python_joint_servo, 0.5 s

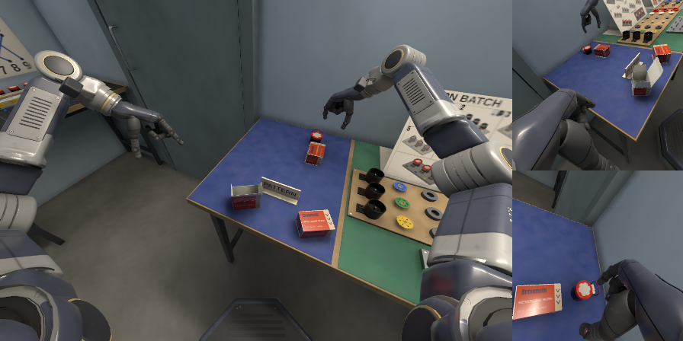R joints 34 96 -66 37 92 -76 -30, 692 -291 140, 0 0 -100, 84 54 0, 45, tips 15 5 124, 15 88 125, 6 43 74, -10 40 66, -21 39 60. L joints 52 88 -57 61 114 -103 -31, 502 274 162, -31 -20 -93, -53 85 0, 72, tips 15 12 123, 15 -105 124, 6 -44 74, -10 -40 66, -21 -39 59. Torso joints 408. Base. Head 0 46. Camera 117 -1 469, 69 0 -72, 0 -100 0
right.servo_j([0.593, 1.668, -1.150, 0.650, 1.612, -1.333, -0.521])
right.gripper.move(0.045)
right.move_thumb(0.015, 0.005, 0.124)
right.move_index(0.015, 0.088, 0.125)
right.move_middle(0.006, 0.043, 0.074)
right.move_ring(-0.010, 0.040, 0.066)
right.move_little(-0.021, 0.039, 0.060)
left.servo_j([0.909, 1.542, -1.001, 1.067, 1.993, -1.803, -0.538])
left.gripper.move(0.072)
left.move_thumb(0.015, 0.012, 0.123)
left.move_index(0.015, -0.105, 0.124)
left.move_middle(0.006, -0.044, 0.074)
left.move_ring(-0.010, -0.040, 0.066)
left.move_little(-0.021, -0.039, 0.059)
torso.move(0.408)
base.move(0.000, 0.000, 0.000)
head.move(0.001, 0.798)

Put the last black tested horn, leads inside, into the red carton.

right.servo_j([0.599, 1.668, -1.150, 0.661, 1.612, -1.332, -0.515])
right.gripper.move(0.046)
left.servo_j([0.912, 1.542, -0.999, 1.072, 1.994, -1.804, -0.536])
left.move_thumb(0.015, 0.013, 0.124)
left.move_index(0.015, -0.106, 0.124)
left.move_ring(-0.010, -0.040, 0.065)
left.move_little(-0.021, -0.040, 0.059)
base.move(0.034, -0.027, 0.063)
head.move(0.004, 0.798)
